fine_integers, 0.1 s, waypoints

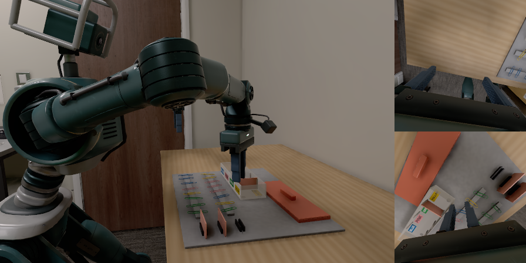R 460 -173 82, 1 0 -100, -63 -78 -1, 22. L 344 282 146, 0 0 -100, 0 -100 0, 110. Base. Camera 258 -800 305, 15 98 -16, 99 -16 -2
46009,-17291,8168,-29610,10461,-192,2216,34434,28214,14638,31407,1,-15,11000,0,0,0

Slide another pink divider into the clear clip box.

43409,-20930,8168,-27941,14381,-191,2216,34419,28309,14614,31415,2,-7,11000,21,38,-3
